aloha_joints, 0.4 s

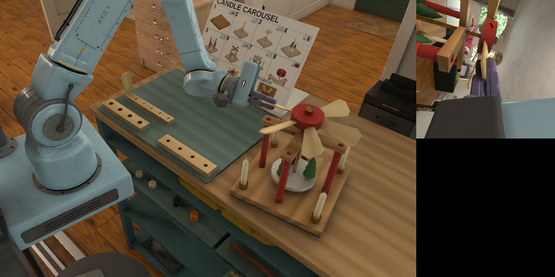R joints -4 37 -18 133 -147 86 32, 496 -246 231, 38 -92 -4, 46 15 87, 2. Torso joints 586. Base. Camera -30 -710 710, 45 61 -65, 81 -59 1
[-0.066, 0.639, -0.310, 2.323, -2.559, 1.508, 0.551, 0.02, 0.586, 0.000, 0.000, 0.000]

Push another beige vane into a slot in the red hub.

[-0.063, 0.638, -0.313, 2.328, -2.572, 1.509, 0.558, 0.20, 0.586, 0.000, 0.000, 0.000]
